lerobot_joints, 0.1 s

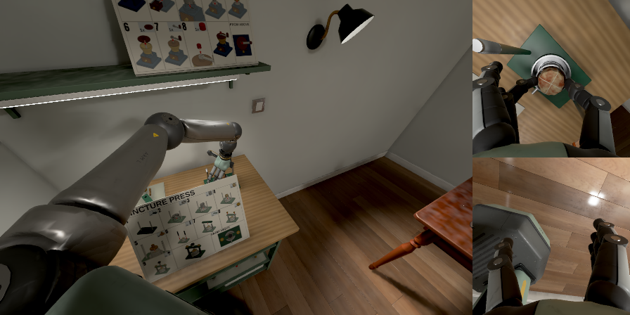R joints -22 18 -29 43 5 -15 148, 67 -351 461, 9 -12 -99, -43 -90 7, 126, tips 0 -75 145, 23 74 147, 0 74 147, -23 74 147. L joints 93 21 -125 56 -69 8 -61, 665 318 950, 4 24 -97, 99 -16 0, 40, tips 0 30 145, 23 -82 143, 0 -28 146, -23 -87 141. Torso joints 849. Base. Head 20 41. Camera 133 29 1584, 71 26 -65, 35 -94 0
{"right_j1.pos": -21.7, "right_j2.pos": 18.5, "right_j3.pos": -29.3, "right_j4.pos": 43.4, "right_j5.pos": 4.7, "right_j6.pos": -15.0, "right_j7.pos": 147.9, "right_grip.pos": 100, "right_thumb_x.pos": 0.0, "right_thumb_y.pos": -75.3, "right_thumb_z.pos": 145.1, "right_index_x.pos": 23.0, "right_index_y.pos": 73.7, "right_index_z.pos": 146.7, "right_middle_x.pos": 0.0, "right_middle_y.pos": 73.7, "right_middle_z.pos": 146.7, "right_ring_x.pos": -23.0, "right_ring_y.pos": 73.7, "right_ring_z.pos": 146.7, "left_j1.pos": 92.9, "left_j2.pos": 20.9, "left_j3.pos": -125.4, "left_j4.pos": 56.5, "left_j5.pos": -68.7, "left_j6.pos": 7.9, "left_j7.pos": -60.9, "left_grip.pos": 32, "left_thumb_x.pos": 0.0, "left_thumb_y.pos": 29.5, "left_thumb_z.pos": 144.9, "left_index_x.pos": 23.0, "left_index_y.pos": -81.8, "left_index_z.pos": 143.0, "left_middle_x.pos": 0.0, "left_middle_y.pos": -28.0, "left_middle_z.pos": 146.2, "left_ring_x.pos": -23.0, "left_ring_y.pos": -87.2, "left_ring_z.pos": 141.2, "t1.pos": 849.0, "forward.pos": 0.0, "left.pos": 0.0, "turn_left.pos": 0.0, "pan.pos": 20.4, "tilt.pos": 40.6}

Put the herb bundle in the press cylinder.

{"right_j1.pos": -21.7, "right_j2.pos": 18.4, "right_j3.pos": -29.3, "right_j4.pos": 43.3, "right_j5.pos": 4.7, "right_j6.pos": -15.0, "right_j7.pos": 147.9, "right_grip.pos": 100, "right_thumb_x.pos": 0.0, "right_thumb_y.pos": -75.3, "right_thumb_z.pos": 145.1, "right_index_x.pos": 23.0, "right_index_y.pos": 73.6, "right_index_z.pos": 146.8, "right_middle_x.pos": 0.0, "right_middle_y.pos": 73.6, "right_middle_z.pos": 146.8, "right_ring_x.pos": -23.0, "right_ring_y.pos": 73.6, "right_ring_z.pos": 146.8, "left_j1.pos": 93.0, "left_j2.pos": 20.9, "left_j3.pos": -125.3, "left_j4.pos": 56.6, "left_j5.pos": -68.7, "left_j6.pos": 7.8, "left_j7.pos": -60.9, "left_grip.pos": 37, "left_thumb_x.pos": 0.0, "left_thumb_y.pos": 35.0, "left_thumb_z.pos": 145.4, "left_index_x.pos": 23.0, "left_index_y.pos": -81.9, "left_index_z.pos": 142.9, "left_middle_x.pos": 0.0, "left_middle_y.pos": -31.0, "left_middle_z.pos": 146.2, "left_ring_x.pos": -23.0, "left_ring_y.pos": -91.2, "left_ring_z.pos": 138.3, "t1.pos": 849.0, "forward.pos": 0.0, "left.pos": 0.2, "turn_left.pos": 0.0, "pan.pos": 20.4, "tilt.pos": 40.6}
